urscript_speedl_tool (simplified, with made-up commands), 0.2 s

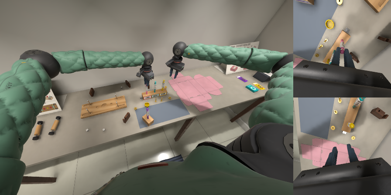R 212 483 643, 0 100 0, -73 0 68, 31. L 0 521 592, 0 100 0, -61 0 79, 13. Base. Head -17 49. Camera 689, 0 76 65, 100 0 0

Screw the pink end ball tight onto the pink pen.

right: speedl(in_tool([-0.001, 0.001, 0.001, 0.00, 0.00, 0.00]), a=5)
right: rq_move(183)
left: speedl(in_tool([-0.002, 0.001, -0.001, 0.00, 0.00, 0.02]), a=5)
left: rq_move(235)
set_base([0.000, 0.000, 0.00])
set_head([0.00, 0.00])
